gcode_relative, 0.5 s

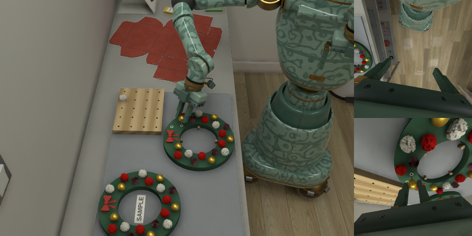R 484 -454 79, 38 -19 -91, 46 89 0, 24. L 348 28 312, 0 0 -100, 0 100 0, 110. Base. Camera 1392 -209 1105, -65 -19 -74, -28 96 0

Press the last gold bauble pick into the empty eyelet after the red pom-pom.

T1 G91 G1 X0.3 Y0.6 Z-24.7 A0.0 B0.0 C0.0 S18.0
